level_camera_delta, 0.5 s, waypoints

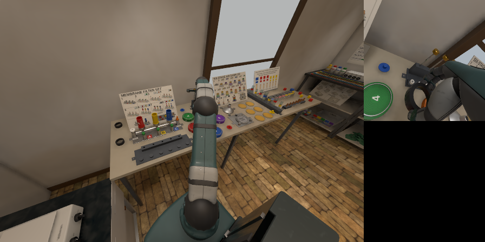R 121 524 856, 0 100 0, 10 0 100, 53, tips 15 13 124, 24 80 125, 6 80 125. Base. Head -38 41. Camera 709, 0 65 76, 100 0 0

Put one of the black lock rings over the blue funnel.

R322491416499471500485t501510499i499494499m500495499 B500500500
